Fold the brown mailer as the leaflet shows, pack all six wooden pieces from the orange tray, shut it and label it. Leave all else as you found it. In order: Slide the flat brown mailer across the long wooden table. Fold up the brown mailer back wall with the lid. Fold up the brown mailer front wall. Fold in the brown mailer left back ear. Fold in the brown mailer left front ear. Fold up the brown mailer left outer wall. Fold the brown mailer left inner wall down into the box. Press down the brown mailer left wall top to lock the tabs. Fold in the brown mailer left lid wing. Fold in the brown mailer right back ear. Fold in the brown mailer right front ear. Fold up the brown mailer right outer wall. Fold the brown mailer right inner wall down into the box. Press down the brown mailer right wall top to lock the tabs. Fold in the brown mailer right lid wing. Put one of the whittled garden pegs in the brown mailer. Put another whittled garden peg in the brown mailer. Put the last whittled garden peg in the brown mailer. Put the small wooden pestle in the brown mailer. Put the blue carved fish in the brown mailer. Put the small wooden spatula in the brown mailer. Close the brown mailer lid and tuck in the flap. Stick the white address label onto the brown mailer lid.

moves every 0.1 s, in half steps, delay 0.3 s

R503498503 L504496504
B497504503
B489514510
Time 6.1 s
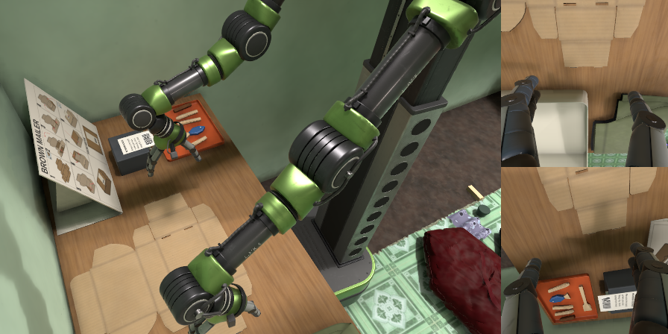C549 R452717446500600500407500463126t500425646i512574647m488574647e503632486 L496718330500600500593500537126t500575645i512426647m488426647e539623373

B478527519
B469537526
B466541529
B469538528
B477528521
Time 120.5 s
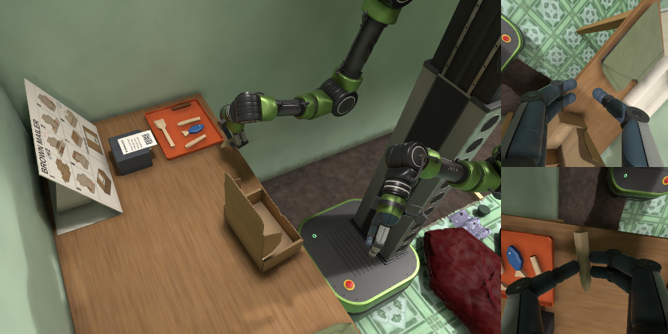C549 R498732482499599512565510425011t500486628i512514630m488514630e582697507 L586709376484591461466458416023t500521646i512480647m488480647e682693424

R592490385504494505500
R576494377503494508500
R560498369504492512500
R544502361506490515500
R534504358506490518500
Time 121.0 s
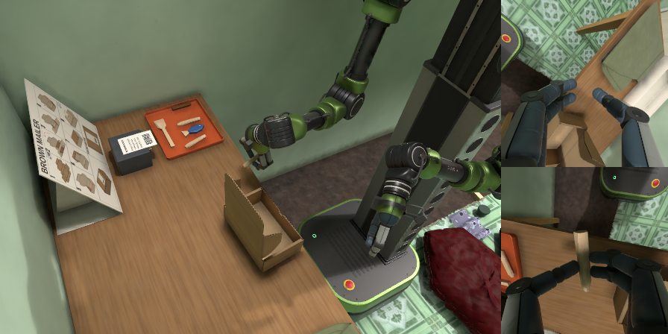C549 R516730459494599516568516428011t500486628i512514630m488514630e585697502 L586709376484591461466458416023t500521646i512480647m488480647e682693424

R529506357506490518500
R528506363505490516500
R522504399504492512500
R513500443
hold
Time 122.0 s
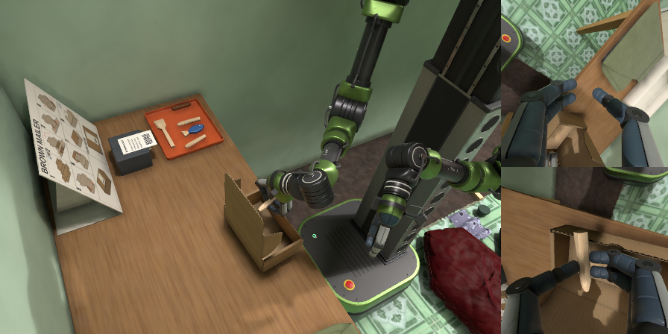C549 R523731423478595520570530436011t500486628i512514630m488514631e582689479 L586709376484591461466458416023t500521646i512480647m488480647e682693424

hold
R480514490
R462532478
R454552474
R460564480
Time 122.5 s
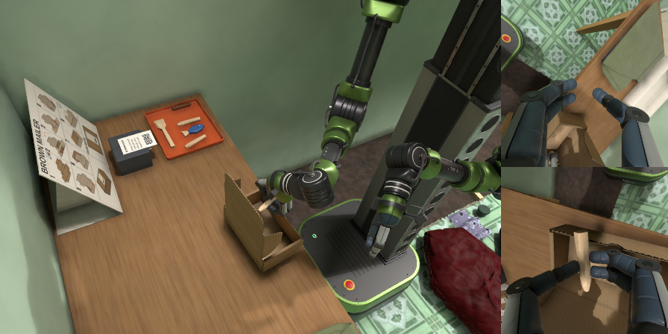C549 R523732422478595520570530435011t500486628i512514630m488514631e582689479 L586709376484591461466458416023t500521646i512480647m488480647e682693424

R477570489
R490570497
R498560501
R501548502
R501530502
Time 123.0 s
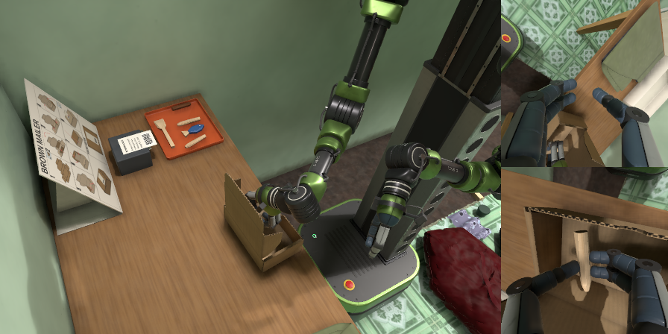C549 R516744418478595520570530435011t500486628i512514630m488514631e577685473 L586709376484591461466458416023t500521646i512480647m488480647e682693424

hold
hold
R501500502
hold
hold
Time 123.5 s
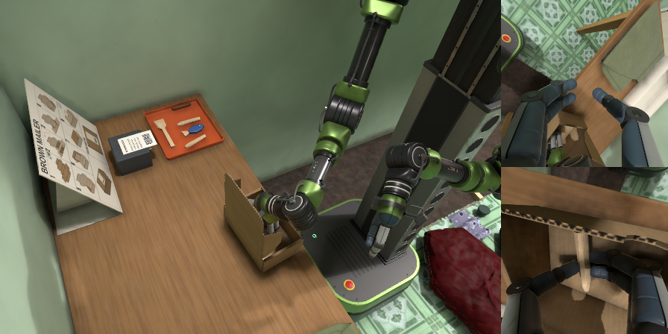C549 R516751418478595520570530435011t500486628i512514630m488514631e577685472 L586709376484591461466458416023t500521646i512480647m488480647e682693424

hold
hold
R498500504
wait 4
Rt500502498i500498499m500498499
Rt500501500i500499500m500499500
Rt500498500i500502500m500502500
Rt500497500i500503500m500503500
Rt500496500i500505500m500505500
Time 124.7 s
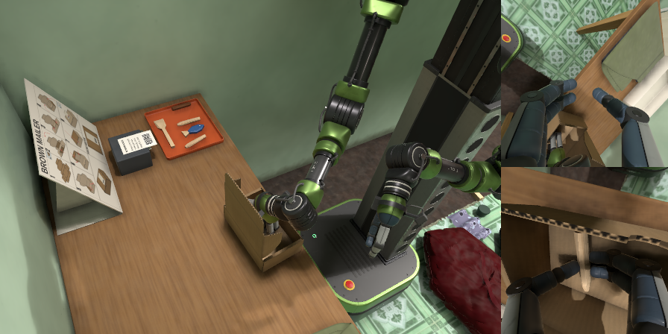C549 R515751419478595520570530435012t500485628i512514631m488514631e577685472 L586709376484591461466458416023t500521646i512480647m488480647e682693424

Rt500495500i500506500m500506500
Ri500506500m500506500
Ri500505500m500505500
Ri500504500m500504500
Rt500499501i500503501
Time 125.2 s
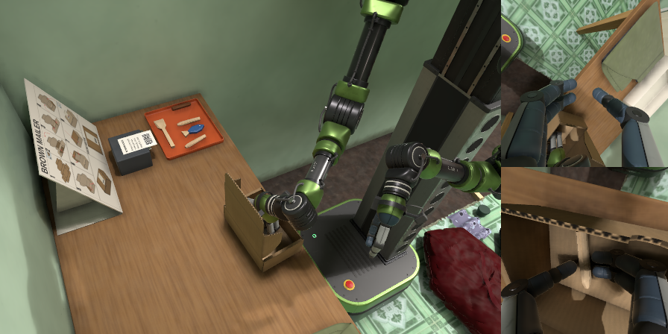C549 R515751419478595520570530435022t500480629i512519630m488519630e577685473 L586709376484591461466458416023t500521646i512480647m488480647e682693424

Rm500502501
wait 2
Ri500501501
R501494502m500500501
R501484502
R501462502i500500501
R501432502i500499500m500499500
R505410514i500498499m500498499
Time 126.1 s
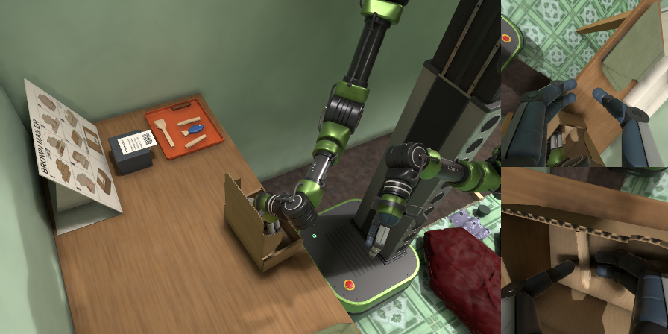C549 R515750419478596520570530435027t500478630i512522631m488522631e577685473 L586709376484591461466458416023t500521646i512480647m488480647e682693424

R514398532500500497500
R508412561498502494500
R492442593497504490500
R471470616495506486500
R459486630495506484500
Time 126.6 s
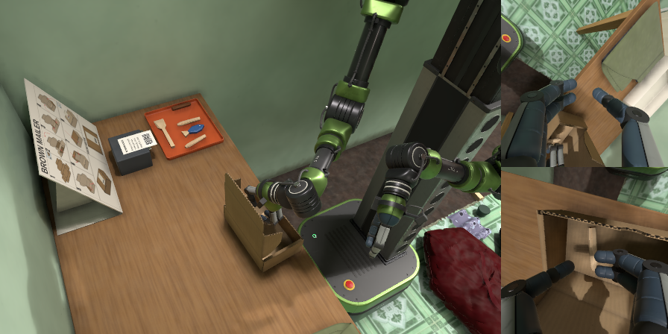C549 R517734422479596519571529435026t500478630i512521630m488521631e579688478 L586709376484591461466458416023t500521646i512480647m488480647e682693424

R450492631494506482500
R446494629494504485500
R436498622493504488500
R426504615493504490500
R415510607492502493500
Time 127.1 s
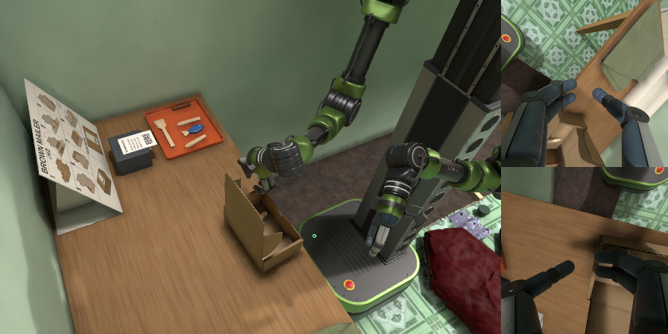C549 R509730446490598515571518432025t500478630i512521630m488521631e579694493 L586709376484591461466458416023t500521646i512480647m488480647e682693424

R410514604492502496500
R408514600493502498500
R408514600493502498500
R406514599492502499500
R406514599490502497500
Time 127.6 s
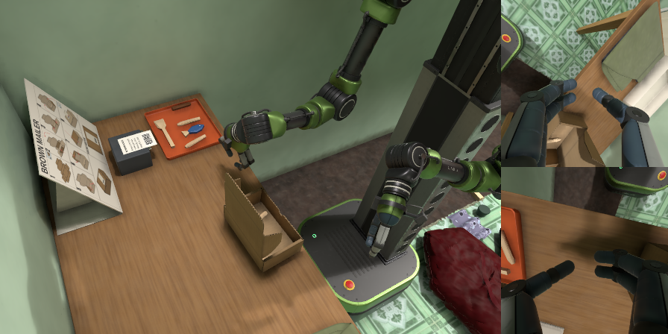C549 R493732468496599510570510430025t500478630i512521630m488521631e576695501 L586709376484591461466458416023t500521646i512480647m488480647e682693424

R405514600490502497500
R406512602492502499500
R406512602492502499500
R408512600493502498500
R425510583493502498500
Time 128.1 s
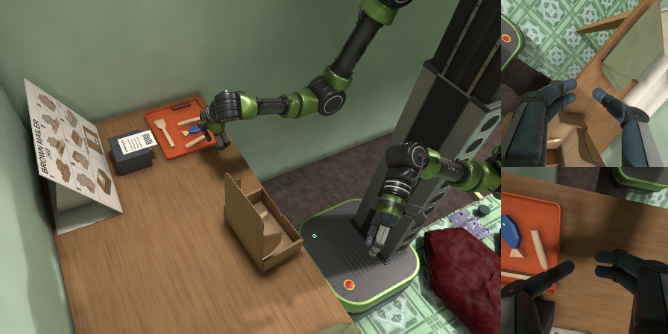C549 R474735488499600504569503428025t500478630i512521630m488521631e566692505 L586709376484591461466458416023t500521646i512480647m488480647e682693424

R452506553
hold
hold
hold
hold
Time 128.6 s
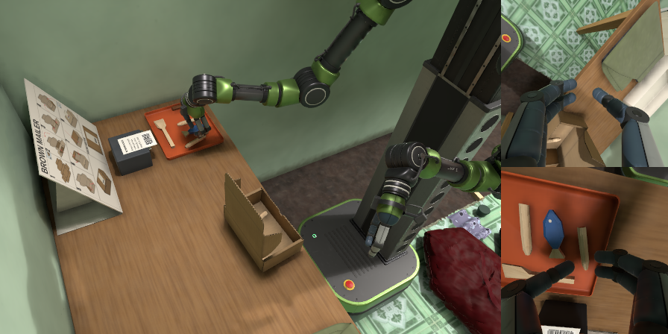C549 R460738503501600499569499427025t500478630i512521630m488521631e556689508 L586709376484591461466458416023t500521646i512480647m488480647e682693424

hold
hold
R502498499
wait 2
R499520496t500501500
R498540494
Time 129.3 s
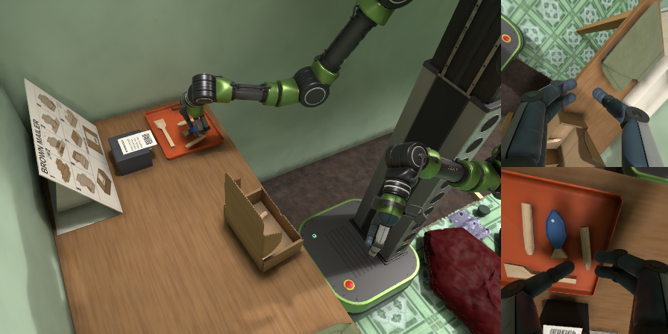C549 R460737503501600500569499427025t500478630i512521630m488521631e557689508 L586709376484591461466458416023t500521646i512480647m488480647e682693424

R498552494
R499548496
R502540499
R503532500
R503524500
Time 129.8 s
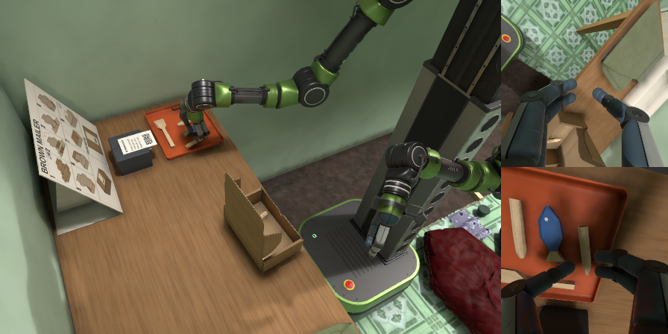C549 R460744502501600500569499427025t500479630i512521630m488521631e556688508 L586709376484591461466458416023t500521646i512480647m488480647e682693424

R501520502
R496516505
R494512509
R493512510
R494514509
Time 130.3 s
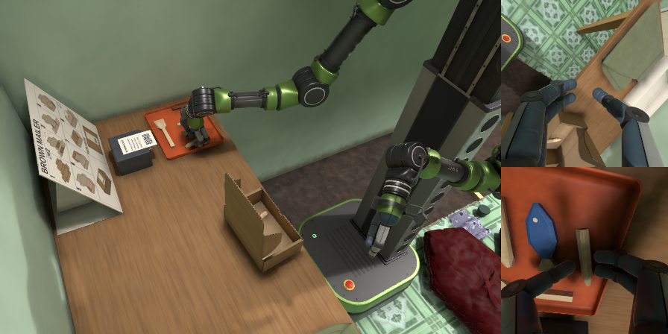C549 R460750502501600500569499427025t500479630i512521630m488521631e556688508 L586709376484591461466458416023t500521646i512480647m488480647e682693424

R496514508m500498500
hold
Rm500495500
Rm500493500
R502512503503500500500
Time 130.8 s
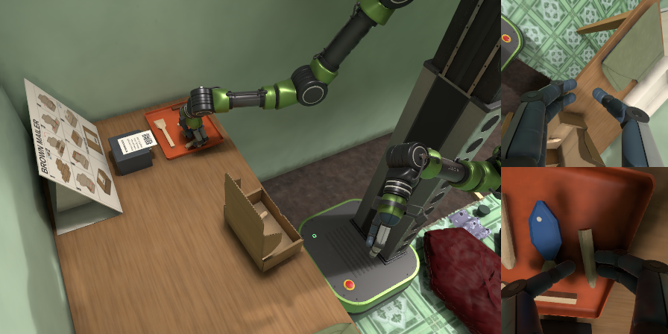C549 R458751503501600499569498427026t500479630i512521630m488524631e554687508 L587709376484591461466458416023t500521646i512480647m488480647e682693424

Rm500492500
R503508500m500495500
R503496498m500499500
R504486499t500498501m500502500
R500484503m500503500
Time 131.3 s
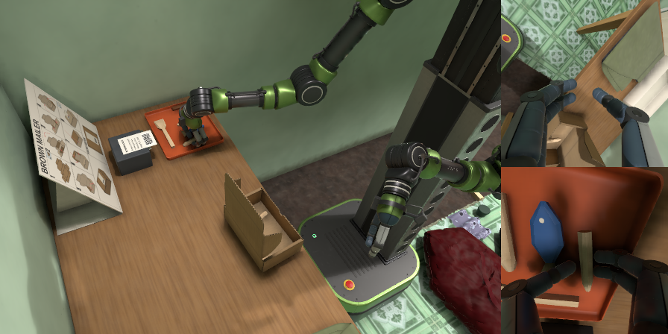C549 R458752504501600499569499427022t500480629i512521630m488517631e554687508 L586709376484591461466458416023t500521646i512480647m488480647e682693424

R495486506m500503500
R493494510
R491500512
R491504512
R491506512
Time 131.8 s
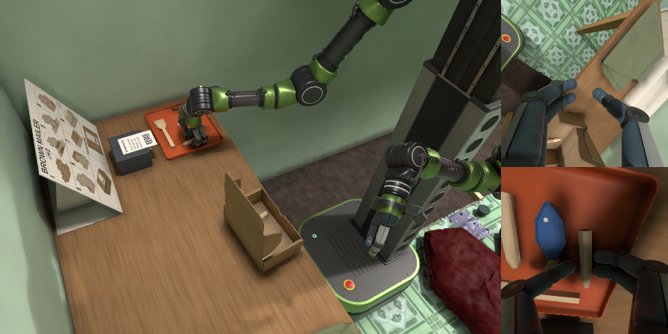C549 R457750505501600500569499428025t500479630i512521630m488520631e554687508 L586709376484591461466458416023t500521646i512480647m488480647e682693424

R493508510
R495510506
R498508504
hold
hold
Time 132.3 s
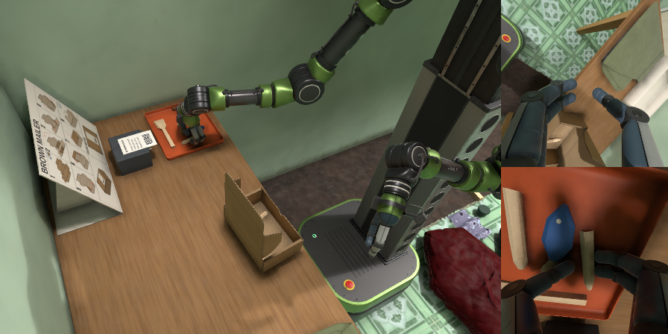C549 R455752507501600500569499427025t500479629i512521630m488520631e552686509 L586709376484591461466458416023t500521646i512480647m488480647e682693424

hold
Rt500504501i500495500m500495500
hold
Rt500504501i500495500m500495500
Rt500504500i500495500m500495500
Rt500504500i500495500m500495500
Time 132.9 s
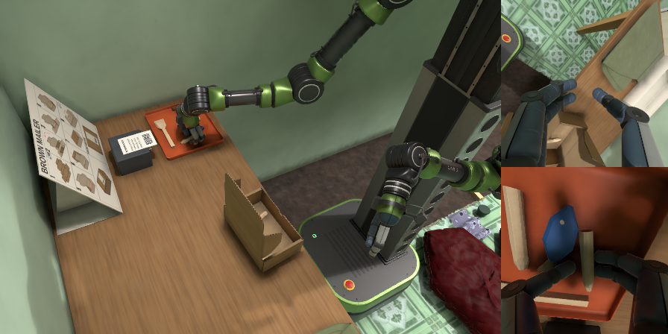C549 R455752507500600500569500427020t500481629i512519630m488518631e552686509 L586709376484591461466458416023t500521646i512480647m488480647e682693424

Rt500502500i500495500m500495500
Ri500499499m500499499
Rt500503498i500498498m500498498
Rt500505497i500497497m500497497
Ri500497498
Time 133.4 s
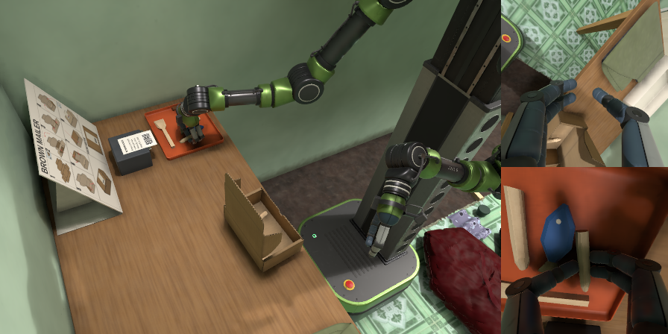C549 R455752507500600500569500427012t500485629i512514631m488513631e552686509 L586709376484591461466458416023t500521646i512480647m488480647e682693424

Ri500496498m500496498
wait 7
R503492500
R503482500
R502470499
R503458498
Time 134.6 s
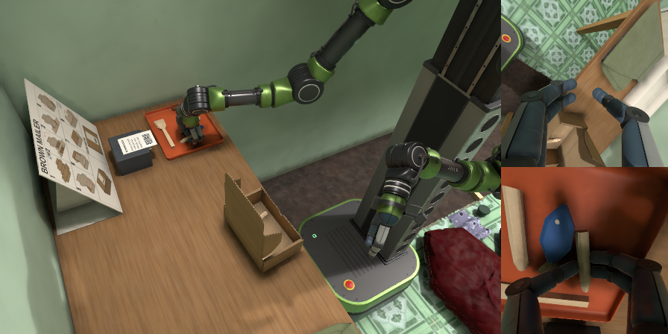C549 R455752507501600500569499427011t500486628i512514630m488513630e552686509 L586709376484591461466458416023t500521646i512480647m488480647e682693424

R512440489
R528428477
R554434452501498502500
R581452431503498500500
R600470414
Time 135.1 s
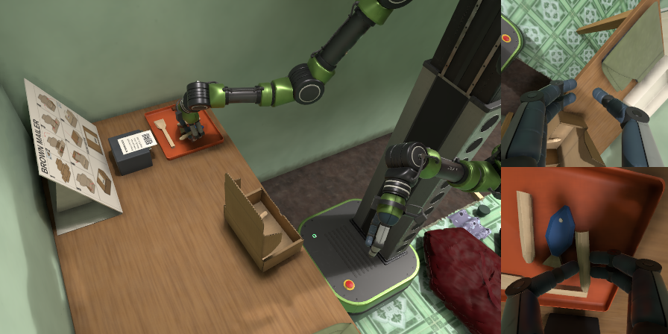C549 R456745506500600499569499427011t500485628i512514630m488513630e554687509 L586709376484591461466458416023t500521646i512480647m488480647e682693424

R608478408504498499500
R610480406
R609480405503498500500
R609480405503498500500
R610482404
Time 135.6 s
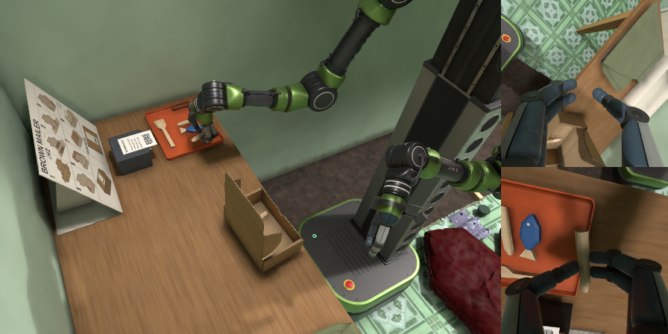C549 R472736491500600501570501428011t500485628i512514630m488513630e567693506 L586709376484591461466458416023t500521646i512480647m488480647e682693424

R609482405503498498500
R609482405503498498500
R608480403504496499500
R606482402
R599486395503498500500
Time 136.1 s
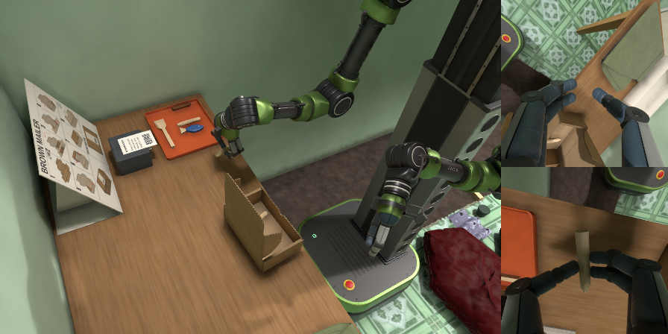C549 R494733472499600504571503429011t500485628i512514630m488513630e578696503 L586709376484591461466458416023t500521646i512480647m488480647e682693424

R584492385502498503500
R571498373504498505500
R560502369503496508500
R553504364503496508500
R552504365503496508500
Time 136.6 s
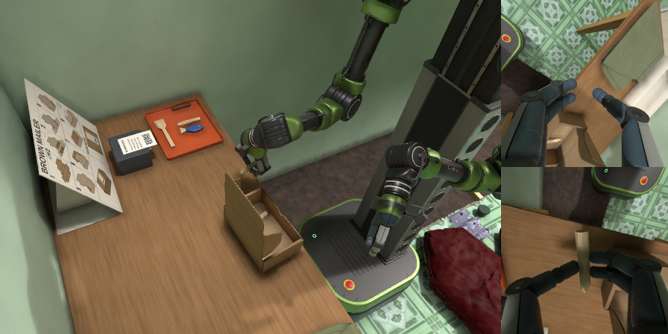C549 R513730450497600506572506431011t500485628i512514630m488513630e582695497 L586709376484591461466458416023t500521646i512480647m488480647e682693424

R549504364503496508500
R548504373502498509500
R534502408500498507500
R520500450
hold
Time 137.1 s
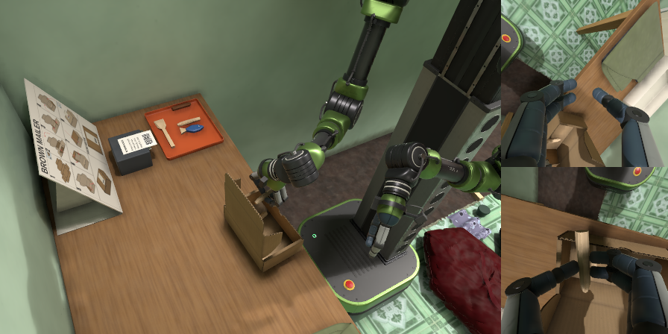C549 R523731423492599510573513433011t500485628i512514630m488513630e580689480 L586709376484591461466458416023t500521646i512480647m488480647e682693424

hold
hold
hold
hold
hold
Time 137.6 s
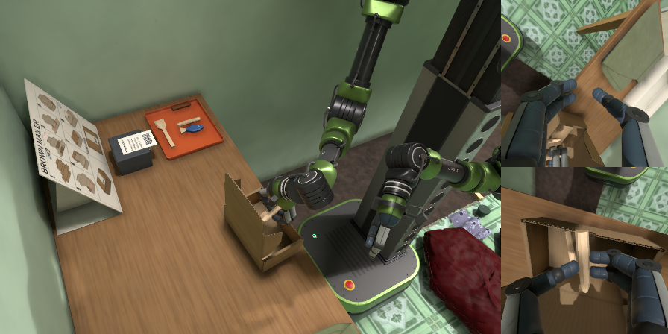C549 R526731413489599510573515433011t500485628i512514630m488513630e580687475 L586709376484591461466458416023t500521646i512480647m488480647e682693424

R500498503
hold
hold
R484520495
R471542487
R467564485
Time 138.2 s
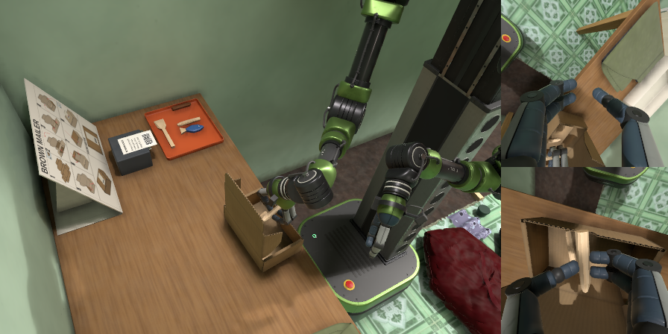C549 R526731413489599510573515433011t500485628i512514630m488513630e580687475 L586709376484591461466458416023t500521646i512480647m488480647e682693424

R473572487500500500500
R486572495
R494566499
R498556501
R501546502
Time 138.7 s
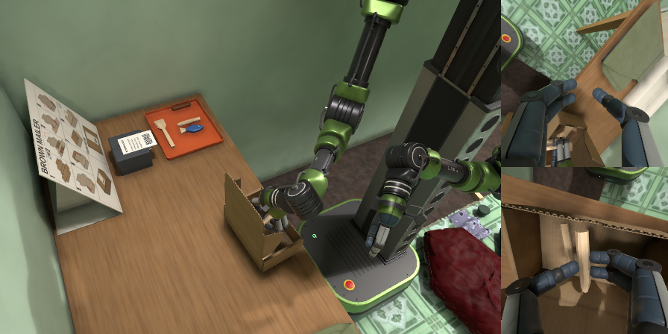C549 R521743411489599510573515433011t500485628i512514630m488513630e577684472 L586709376484591461466458416023t500521646i512480647m488480647e682693424

R501530502
hold
hold
hold
hold
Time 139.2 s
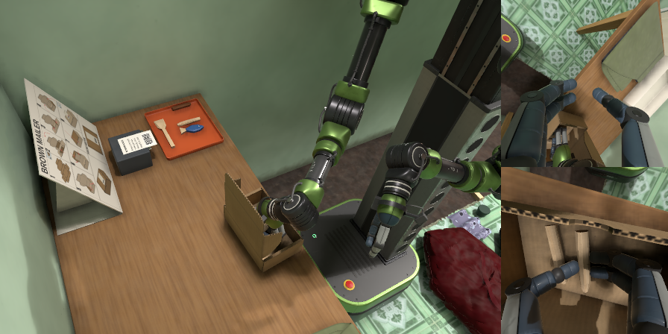C549 R521751411489599510573515434011t500485628i512514630m488513630e576683470 L586709376484591461466458416023t500521646i512480647m488480647e682693424

Rt500502500i500498499m500498499
Rt500501500i500499500m500499500
Rt500499500i500502500m500502500
Rt500497499i500503500m500503500
Rt500496500i500504500m500504500
Rt500496500i500504500m500504500
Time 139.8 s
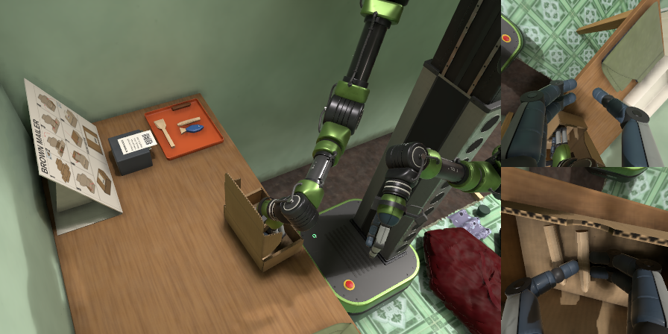C549 R521752411489599510573515434013t500484629i512514630m488514630e576683470 L586709376484591461466458416023t500521646i512480647m488480647e682693424

Rm500504500
Ri500502500m500503500
Rt500499500
Ri500501500
Rt500499501
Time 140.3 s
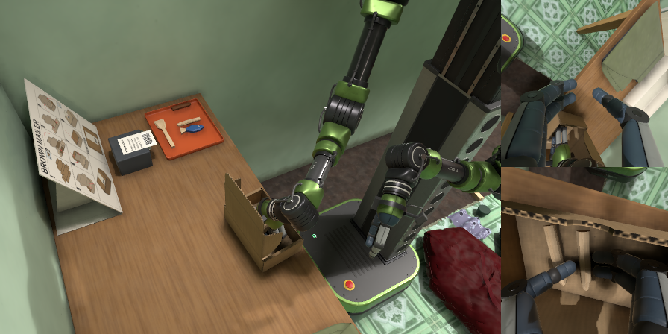C549 R521752411489599510573515434022t500480629i512519630m488519630e576683470 L586709376484591461466458416023t500521646i512480647m488480647e682693424

hold
R501492502
R502482503
R502460503
R502430503
R504406512
R511394529500502500500
R504410559500504497500
